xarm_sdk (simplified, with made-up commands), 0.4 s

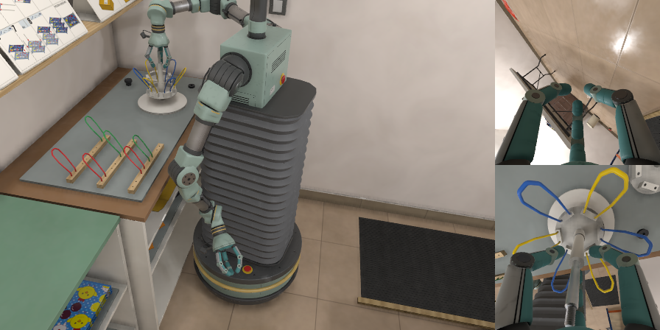R 561 -169 977, 0 6 -100, -58 -81 -5, 43, tips 0 -31 146, 25 14 147, -25 14 146. L -88 396 467, -62 53 -57, 39 -43 -82, 24, tips 0 20 147, 17 -10 147, -17 -10 147. Base. Camera -494 1366 1781, 29 -75 -60, -92 -39 5
right.set_servo_cartesian([560.8, -169.0, 977.4, -177.3, 2.2, -35.3])
right.set_gripper_position(257)
right.move_thumb(0.0, -30.8, 146.1)
right.move_index(25.3, 14.2, 146.8)
right.move_middle(-24.8, 14.0, 146.5)
left.set_servo_cartesian([-88.4, 395.9, 466.7, -125.0, 3.4, 46.9])
left.set_gripper_position(143)
left.move_thumb(0.0, 20.2, 146.9)
left.move_index(17.2, -9.7, 146.6)
left.move_middle(-17.2, -9.7, 146.5)
base.move(0.0, 0.0, 0.0)

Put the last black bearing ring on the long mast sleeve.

right.set_servo_cartesian([561.1, -170.1, 989.9, -177.1, 2.1, -35.3])
right.set_gripper_position(310)
right.move_thumb(0.0, -34.3, 146.1)
right.move_index(29.7, 17.2, 146.7)
right.move_middle(-29.1, 16.8, 146.4)
left.set_servo_cartesian([-88.5, 396.2, 466.5, -125.0, 3.4, 46.9])
left.set_gripper_position(141)
left.move_thumb(0.0, 19.5, 146.3)
left.move_index(17.4, -9.7, 146.5)
left.move_middle(-16.8, -9.7, 146.3)
